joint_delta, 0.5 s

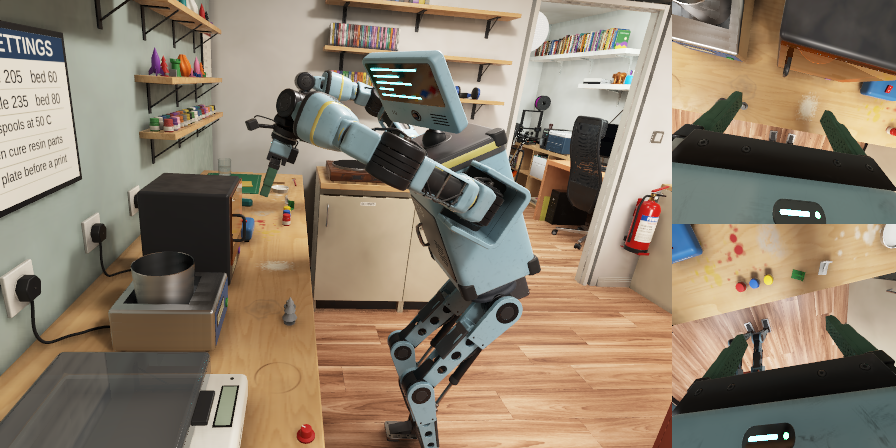R joints -1 134 32 74 128 -97 9, 500 -457 329, 0 0 -100, 0 -100 0, 110. L joints 141 33 -92 84 -85 92 -129, 599 189 284, 31 -1 -95, 0 -100 1, 110. Torso joints 406. Camera 539 1219 543, -11 -94 -33, -99 10 7

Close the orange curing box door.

L507502504505507510504501
